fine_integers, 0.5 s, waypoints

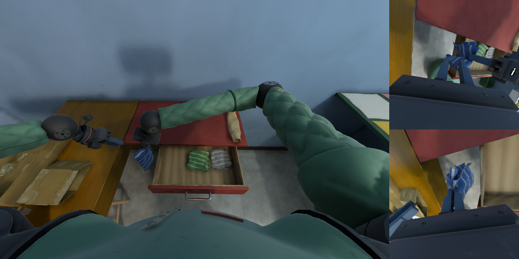R 475 261 862, 0 42 -91, -2 -91 -42, 4. L 461 366 912, 25 -42 -87, -1 -90 43, 24. Base. Head 0 52. Camera 135 7 1434, 62 0 -79, 0 -100 0
47501,26059,86167,-27093,237,-5,396,46102,36558,91151,26734,677,3469,2371,0,0,0,-11,9002

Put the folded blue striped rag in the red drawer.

47500,25059,82667,-26227,191,-80,596,46070,36527,91200,26748,642,3348,2371,2,-2,-3,11,8990
